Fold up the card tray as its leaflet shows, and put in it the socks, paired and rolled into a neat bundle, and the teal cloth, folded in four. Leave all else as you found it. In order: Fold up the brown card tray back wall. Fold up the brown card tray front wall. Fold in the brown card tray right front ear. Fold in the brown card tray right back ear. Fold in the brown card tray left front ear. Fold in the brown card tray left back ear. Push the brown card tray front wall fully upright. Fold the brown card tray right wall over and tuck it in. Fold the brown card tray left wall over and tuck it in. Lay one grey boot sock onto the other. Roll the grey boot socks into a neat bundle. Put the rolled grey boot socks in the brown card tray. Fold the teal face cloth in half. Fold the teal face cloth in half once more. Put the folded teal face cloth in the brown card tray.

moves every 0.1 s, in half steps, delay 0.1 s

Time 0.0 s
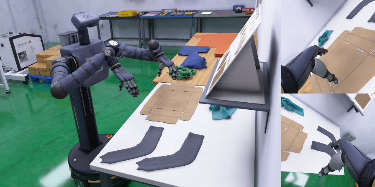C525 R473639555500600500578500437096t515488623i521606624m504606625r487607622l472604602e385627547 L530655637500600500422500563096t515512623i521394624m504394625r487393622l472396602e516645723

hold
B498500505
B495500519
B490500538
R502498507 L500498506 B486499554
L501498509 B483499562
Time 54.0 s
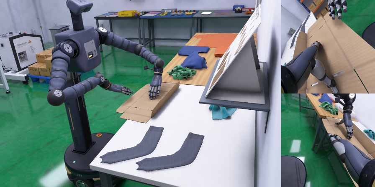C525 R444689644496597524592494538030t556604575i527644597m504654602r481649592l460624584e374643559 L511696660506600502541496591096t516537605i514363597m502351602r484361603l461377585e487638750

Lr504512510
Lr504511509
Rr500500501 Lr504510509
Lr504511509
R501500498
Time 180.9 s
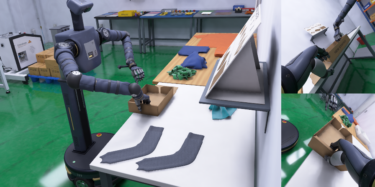C525 R486686589502600507530493595007t517543623i522566625m504564622r487562620l473565609e406618556 L481679687521577439475564572042t515482624i521425625m503425625r488424622l472422609e456620803

Rt500497500i500504500m500504500r500504500l500504500
Rt499481501i500511501m500511502r500511501l500510500
Rt499478501i499512500m500513502r500512501l500511500
Rt499482501i499507500m500509502r500508501
Rt499491500i499500500m500502501l500504500
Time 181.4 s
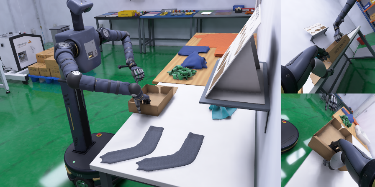C525 R486686589502600507530493595042t515522624i521579625m504578625r487576621l473577609e406618556 L481679687521577440475564572042t515482624i521425625m503425625r488424622l472422609e456620803

Rt500496500m500498500r500501500
Rt500498500m500498500
Ri500499500
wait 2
R500488500498502499500t500493500i500507500m500507500r500507500l500507500
R501474503498504499500t500484500i500515500m500515500r500516500l500515498
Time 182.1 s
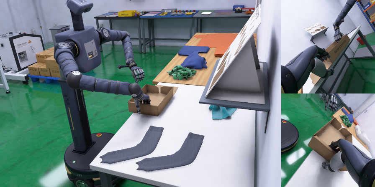C525 R486686589502600507530493595044t515518624i521576625m504576625r487577621l473579609e406618556 L481679687521577439475564572042t515482624i521425625m503425625r488424622l472422609e456620803

R500458504500506500500t500479500i500520500m500520500r500518500l500518496 L499498502
R500446504500506500500m500515500r500514500
R502440505497506501500r500508500
R503442503497508501500i500502500
R501454503
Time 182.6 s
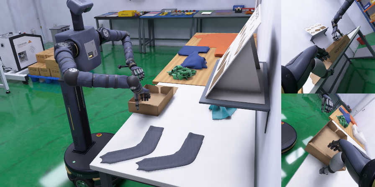C525 R486675590502600506535494594087t515496624i521597625m504598625r487598622l473598605e404613554 L481679688521577439475564572042t515482624i521425625m503425625r488424622l472422609e456619803

R501468503500504500500
R499482502
hold
hold
hold
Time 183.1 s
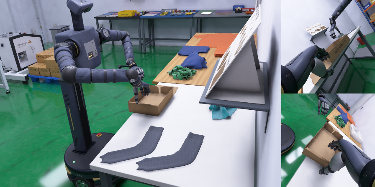C525 R486667591502600505538494592088t515495624i521598625m504598625r487599622l473599605e402609553 L481679688521577439475564572042t515482624i521425625m503425625r488424622l472422609e456619803

R502500501
R506496507503502499500
R515492518507502494500e504496501
R527486531510502489500e511498504
R537478544516504485500e515498506
R548470554522508480500e514504507
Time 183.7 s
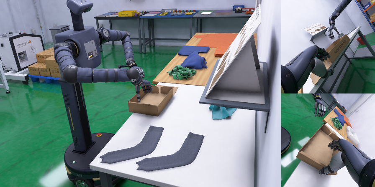C525 R492664597510599513539485591088t515495624i521598625m504598625r487599622l473599605e405609554 L481679688521577440475564572042t515482624i521425625m503425625r488424622l472422609e456620803

R556462563525510477500e518504509
R561456567528514476500e522504510
R567448572530518475500e527502512
R573440569533522474500e529504515
R576436566534526476500e530506517
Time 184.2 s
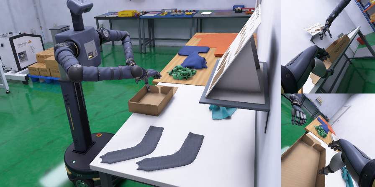C525 R508653614531589532544456579088t515495624i521598625m504598625r487599622l473599605e409609556 L481679688521577439475564572042t515482624i521425625m503425625r488424622l472422609e456620803

R576434560535530479500e531508520
R574440553536536483500e531506520
R573446544534540489500e532508522
R569458534531544497500e537510526
R563472525529546502500e533506525
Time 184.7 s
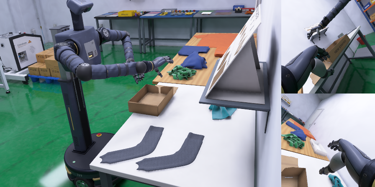C525 R529636629555571543555430545088t515495624i521598625m504598625r487599622l473599605e419610561 L481679688521577440475564572042t515482624i521425625m503425625r488424622l472422609e456619803

R554490520526548512500e535506528
R543508516521548518500e534508529
R531530515517548530500e535508532
R515548516510542536500e531506531
R500558517504538540500e533506533 L500500500
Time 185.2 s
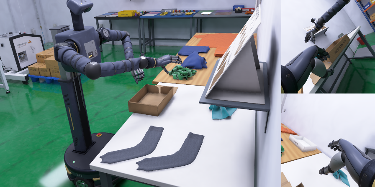C525 R541638633560573532577436502088t515495624i521598625m504598625r487599622l473599605e428612569 L481679688521577440475564572042t515482624i521425625m503425625r488424622l472422609e456619803

R482564521501534543500e531504533
R466568524498528546500e529502532
R454566526493522549500e527498531
R445564527490516550500e525500530
R437558526489512547500e522500527
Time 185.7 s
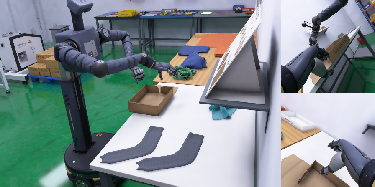C525 R533656639531593518594473480088t515495624i521598625m504598625r487599622l473599605e436613577 L481679688521577440475564572042t515482624i521425625m503425625r488424622l472422609e456619803

R435548525488508545500e520498527
R436538523489504541500e517498523
R439530520489502536500e514498520
R447524517491500531500
R457514512493500525500
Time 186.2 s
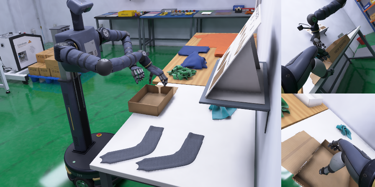C525 R514668644495600508597507475088t515495624i521598625m504598625r487599622l473599605e440613584 L481679688521577439475564572042t515482624i521425625m503425625r488424622l472422609e456619803

R469510508493500519500
R482506504496498511500
R491502501
hold
hold
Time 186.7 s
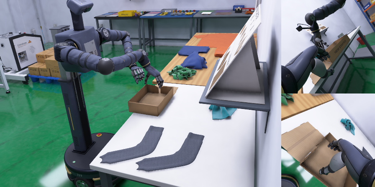C525 R508670646483598504595517475088t515495624i521598625m504598625r487599622l473599605e442613586 L481679688521577439475564572042t515482624i521425625m503425625r488424622l472422609e456619803

R500510500
R499522502
R499536504
R499546504
R497552503
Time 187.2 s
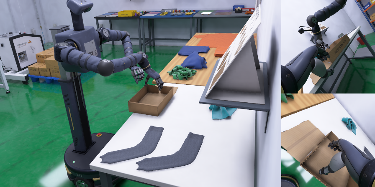C525 R508677646483598504595517475088t515495624i521598625m504598625r487599622l473599605e442617587 L481679688521577439475564572042t515482624i521425625m503425625r488424622l472422609e456619803

R499550504
R499540504
R497528501
R498514499
hold
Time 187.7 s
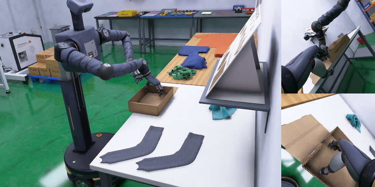C525 R507686647483598504595517475088t515495624i521598625m504598625r487599622l473599605e441622588 L481679688521577439475564572042t515482624i521425625m503425625r488424622l472422609e456619803

R500500500
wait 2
R493500502
R485500505
R478502509
R474502514e499498497
R471502515
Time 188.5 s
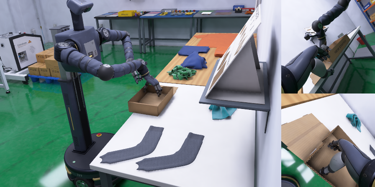C525 R504686649483598505595517475088t515496624i521598625m504598625r487599622l473599605e440622587 L481679688521577439475564572042t515482624i521425625m503425625r488424622l472422609e456619803

R472500513
R475502510
R482500508
R490500505
hold
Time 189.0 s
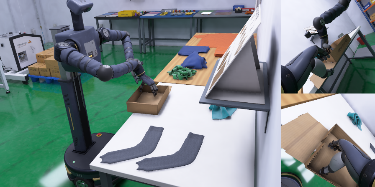C525 R498687651483599505595517475088t515496624i521598625m504598625r487599622l473599605e440623587 L481679688521577439475564572042t515482624i521425625m503425625r488424622l472422609e456619803

hold
hold
Rt500508500i500492500m500491500r500492500l500494503
R497498501499498497500t500512500i500488500m500488500r500489500l500491504
R497496503499496497500t500511500i500489500m500488500r500489500l500491503
R497496503499494497500t500511500i500489500m500488500r500488500l500490501
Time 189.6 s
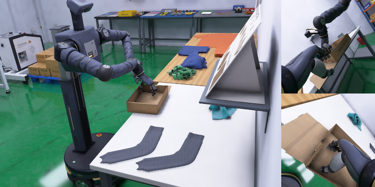C525 R497686652484599504596516477066t515506624i521587626m504587625r487589622l473590609e440623587 L481679688521577439475564572042t515482624i521425625m503425625r488424622l472422609e456619803

R497498503499494497500t500511500i500488500m500488500r500488500l500488500
R496500505500494496500t500502500i500499500m500499500r500494500l500495500
R498498506500494496500t501515498i500493499m500497499r500495500l500496500
R498498506499494497500t500503500i500497500m500497500
R497498508501494498500t500502500
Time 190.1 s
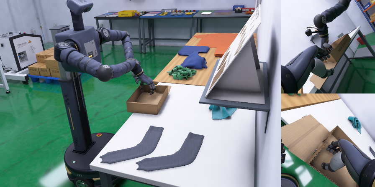C525 R497686653487599502598513482040t516521624i521576625m504577625r487577622l473579609e439623586 L481679688521577439475564572042t515482624i521425625m503425625r488424622l472422609e456619803

R497500509501494496500t500510498i500493499m500496500
R498500510499494497500t500499500i500499500m500499500
R500500511499492497500i500501500
R502500511501492498500
R500500513501494498500
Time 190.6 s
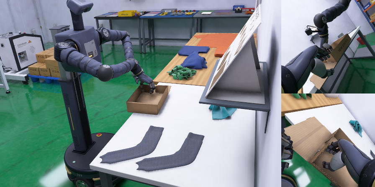C525 R497686656489599501599511488040t515520624i521574625m504575625r487576622l473578609e440623587 L481679688521577439475564572042t515482624i521425625m503425625r488424622l472422609e456619803

R501500515501494498500i500501500
R501500515499494497500
R501502513499494497500
R501502509
R500500504
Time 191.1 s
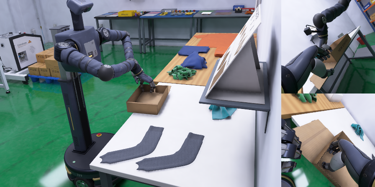C525 R497686659491600500599509493042t515519624i521575625m504575625r487576622l473578609e441624589 L481679688521577439475564572042t515482624i521425625m503425625r488424622l472422609e456619803

hold
hold
hold
R499500487e497492490
R500500472501504503500
R499500455502508507500
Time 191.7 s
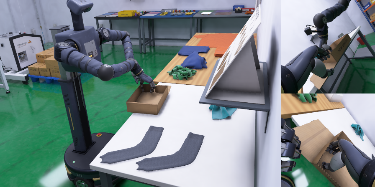C525 R497686657491600501599509492042t515519624i521575625m504575625r487576622l473578609e440622587 L481679688521577439475564572042t515482624i521425625m503425625r488424622l472422609e456619803

R497500444502508507500
R497500437500508506500
R495500438500508504500
R494500440500506504500e473488462
R492504440500504504500e471488462
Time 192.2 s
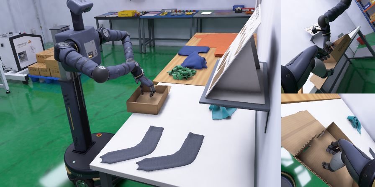C525 R496686643486599502598514485042t515519624i521575625m504575625r487576622l473578609e435622579 L481679688521577439475564572042t515482624i521425625m503425625r488424622l472422609e456619803

R493506438499504502500e471490464
R492506440501504503500
R494504453501504503500
R495504466
R498502482499502502500
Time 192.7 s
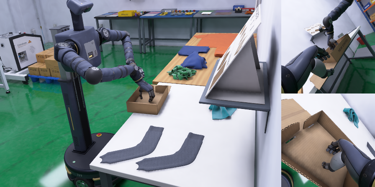C525 R494688627483599504597517482042t515519624i521575625m504575625r487576622l473578609e426619569 L481679688521577439475564572042t515482624i521425625m503425625r488424622l472422609e456619803

hold
R500500500
hold
hold
R498506499
R498510499
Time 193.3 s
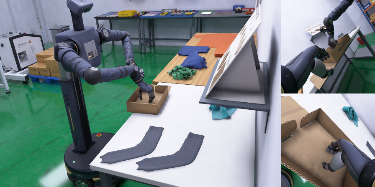C525 R494688627483598503597518482042t515519624i521575625m504575625r487576622l473578609e426620569 L481679688521577439475564572042t515482624i521425625m503425625r488424622l472422609e456619803

R499512497
R499512497
R499514497
R497518497
hold
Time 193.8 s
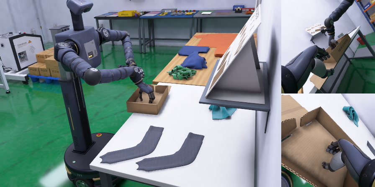C525 R494690626484599503597516482040t515519624i521573625m504574625r487576622l473578609e425621569 L480679688521577439475564572042t515482624i521425625m503425625r488424622l472422609e456619803

R494518498i500503501m500502501
hold
Ri500504501
Ri500505501m500503501
Ri500505502 L503504499
L504512501504500501500
Ri500506502m500504501 L505526504510500502500
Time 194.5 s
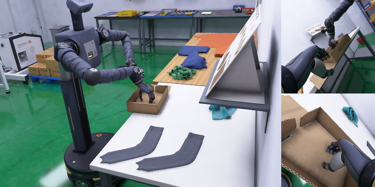C525 R494690626485599503597515482040t515519624i521573625m504574625r487576622l473578609e425621569 L480679688521577439475564572042t515482624i521425625m503425625r488424622l472422609e456620803

L506540507515500501500
Ri500507501 L505550508518502502500
L502560511519504505500e496524494
Ri500508501 L495566513521508508500e491528495
L488572515523510508500e492530493
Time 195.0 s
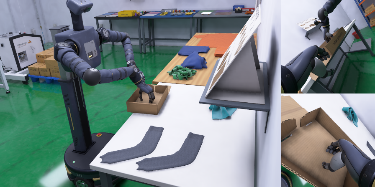C525 R494689626485599504597515482041t515519624i521573626m504576625r487576622l473578609e425621569 L481693691518585451475552582042t515482624i521425625m503425625r488424622l472422609e455625802

Ri500509500 L483572513520514509500e493532491
Rm500501501 L475568510515516512500e491534490
L469562508510518512500e489534490
Ri500509501 L464554504502520511500e487536489
L463542497493522512500e483538489
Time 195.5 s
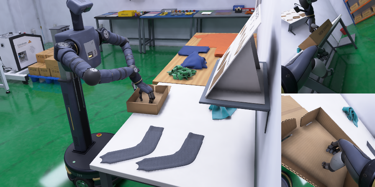C525 R494690626485599503597515482041t515519624i521574625m504576625r487576622l473578609e425621569 L474709694505592462482538591042t515482624i521425625m503425625r488424622l472422609e453633799

Ri500510501 L467530492486518510500e481538489
L473520488480514508500e479536488
Rm500500501 L480510484473508503500e474536488
Ri500510501 L491502484468502499500e474534488
Ri500511501 L501498485467496496500e474532488
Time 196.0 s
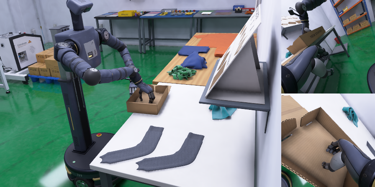C525 R494690626485599503597515482042t515519624i521574625m504576625r487576622l473578609e425621569 L465716691491585449492551586042t515482624i521425625m503425625r488424622l472422609e447643797

L512494490469490493500e472530490
L519492494470486489500e472528490
L524492498473482488500e476524491
Ri500512501m500499501 L527494501478480490500e477520492
L528498506483482489500e481516495
